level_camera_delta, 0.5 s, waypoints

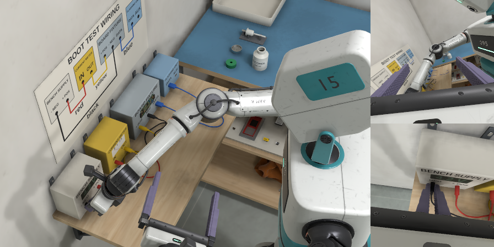R -299 1381 886, -49 84 24, 43 0 90, 11. L -13 1024 697, 17 7 98, 93 32 -19, 128. Camera 1427, -1 75 66, 100 1 0

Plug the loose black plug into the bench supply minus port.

R498500500500500502489 L498501500500500500500
